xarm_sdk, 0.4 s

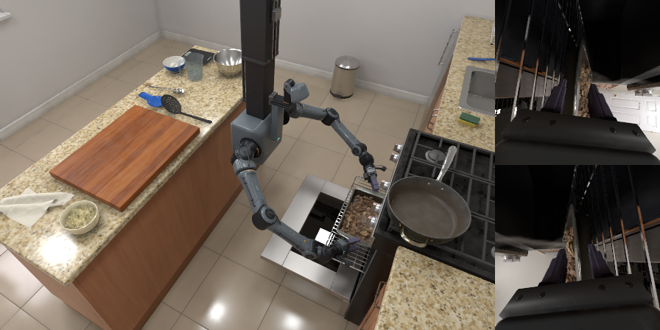R 703 -203 554, 52 82 -24, 9 -33 -94, 42. L 683 211 555, 59 -77 -24, -6 -34 94, 42. Base. Camera 747 -1294 2130, -38 59 -72, 85 53 -2
right.set_servo_cartesian([703.3, -202.9, 553.6, -104.3, -13.9, -28.7])
right.set_gripper_position(377)
left.set_servo_cartesian([682.9, 211.0, 555.4, 104.1, -14.3, 34.1])
left.set_gripper_position(381)
base.move(0.0, 0.0, 0.0)

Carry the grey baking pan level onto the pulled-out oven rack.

right.set_servo_cartesian([634.6, -243.2, 594.2, -104.3, -13.9, -28.6])
left.set_servo_cartesian([610.3, 244.1, 594.8, 104.1, -14.2, 34.0])
base.move(-0.1, 0.0, 0.0)
